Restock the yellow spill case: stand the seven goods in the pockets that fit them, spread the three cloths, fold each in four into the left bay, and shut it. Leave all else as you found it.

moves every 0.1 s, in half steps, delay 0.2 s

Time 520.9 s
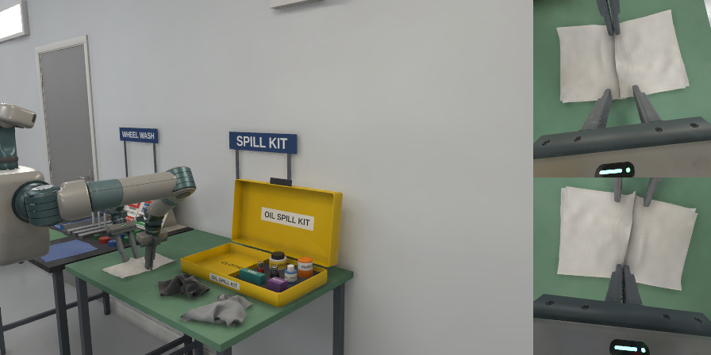C509 R369673709481597517567500574004e422565635 L343672733532591472433500426046e237605758

L498506499500500503495
hold
L498506499500500500497
L497506498500500500500
L497506498500500500495
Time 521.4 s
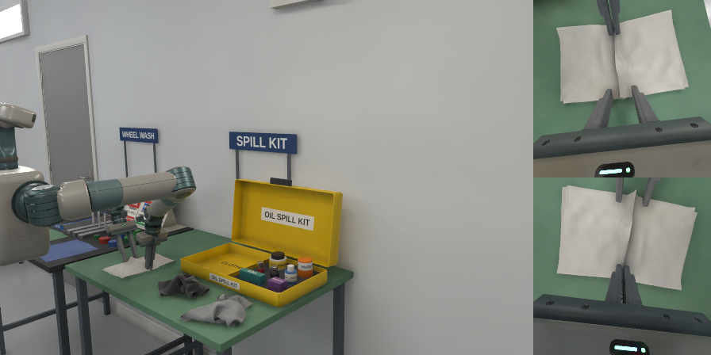C509 R369673709481597517567500574004e422566635 L343672733531591472433500426041e238605758

hold
L500506497502500501495
hold
L500506497502500501497
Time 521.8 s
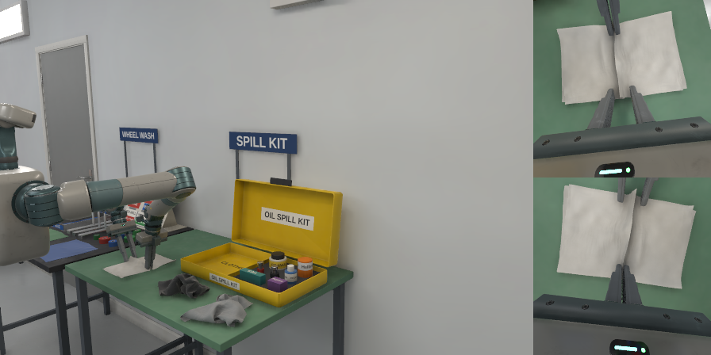C509 R369673709481597517567500574004e422566635 L343672733532590471433500426033e237605758

hold
L500506497500500503495
hold
L500506497500500500495
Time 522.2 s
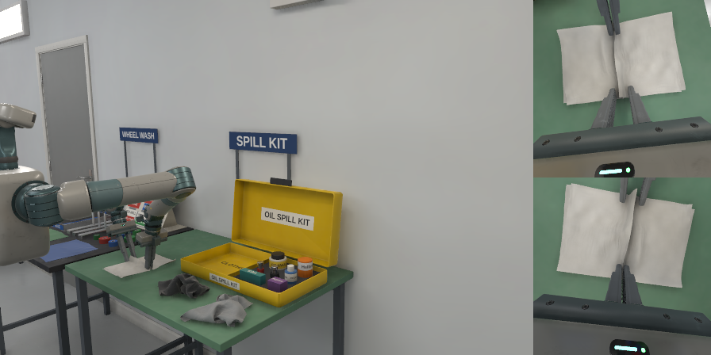C509 R369673709481597517567500574004e422566635 L343672733532591472433500426026e237605758

L500506497500500500500
L498506496500500500497
hold
L500506497502500501495
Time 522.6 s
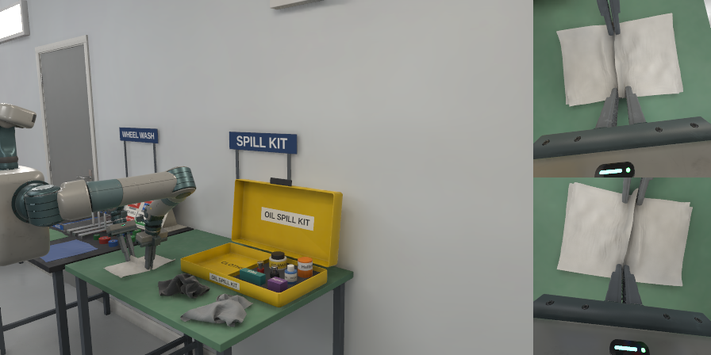C509 R369673709481597517567500574004e422566635 L343672733532591472433500426017e237605758

hold
L500506497502500501497
hold
L500506497499500502497
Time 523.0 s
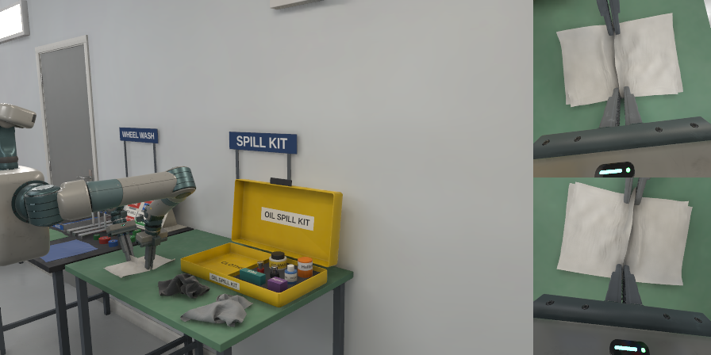C509 R369673709481597517567500574004e422566635 L343672733532591472433500426009e237605758

hold
hold
L498506496500500500504
hold
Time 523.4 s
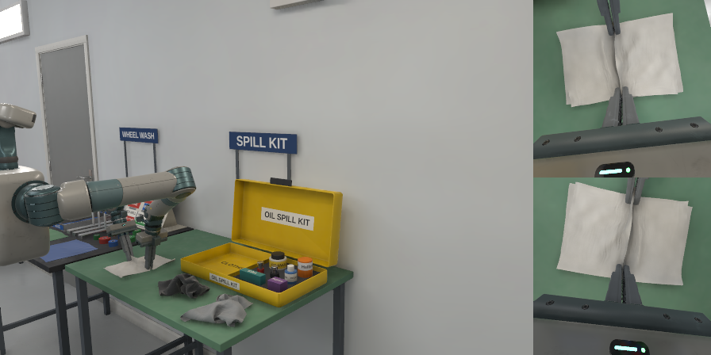C509 R369673709481597517567500574004e422566635 L343672733531591472433500426003e238605758

hold
hold
hold
hold
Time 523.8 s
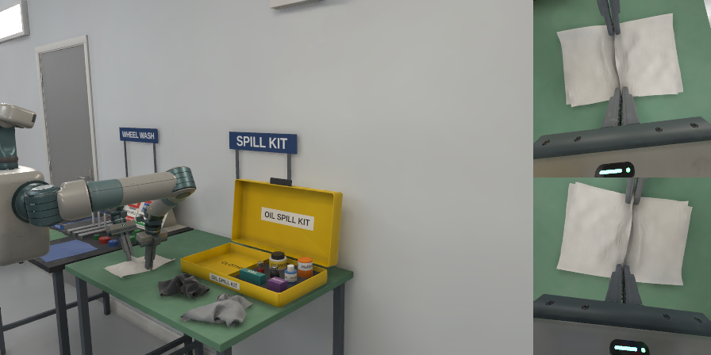C509 R369673709481597517567500574004e422566635 L343672733532590471433500426004e237605758

R498494499 L500500497
R498484499 L500490497
R498466499 L500472497e508480506
R501448498 L500452497
R500436497 L498438496
R500432497500498500500 L499432494
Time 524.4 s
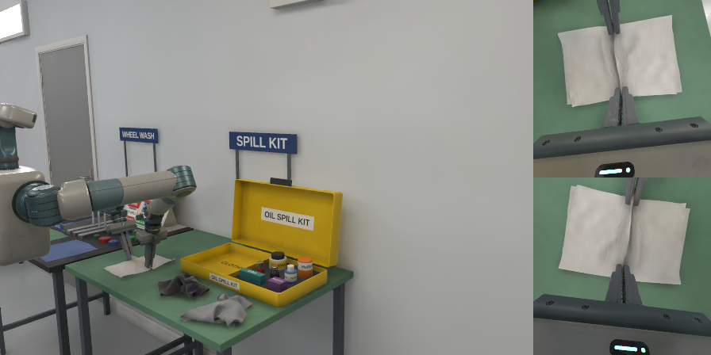C509 R369670709481597517567500574003e422564634 L343670733531591471433500426004e237604759

R498432496 L500432497
R500432497 L501430498
R501432498 L501432498
R501430498e497458490 L502430497
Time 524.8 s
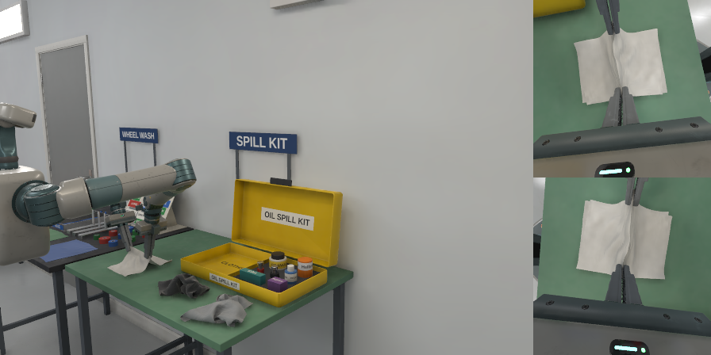C509 R369659709481597517567500574003e423558632 L343660733532591472433500426004e237599760

R504432498e497462490 L504432498500500503500
R506430499 L507430498
R512424501497498500500 L513424499498502503500
R519416501496498502500 L520416500
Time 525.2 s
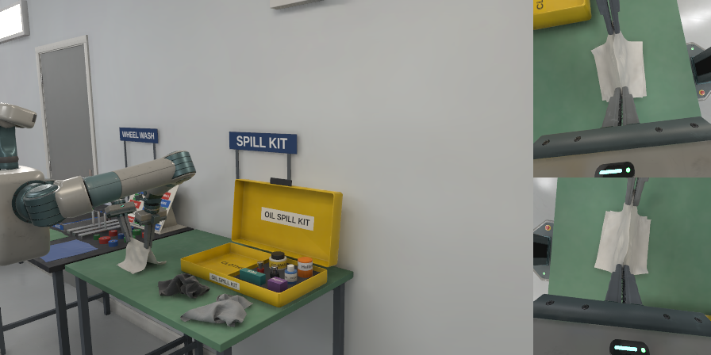C509 R370648709481597517567500574003e423551630 L344649733531591472433500426004e238594761

R525406503495498504500 L526406502495504504500
R529404504494498505500 L530402503495504504500e552450506
R529410504495498506500 L529408504495504506500
R528422503496498505500 L528422503496502505500
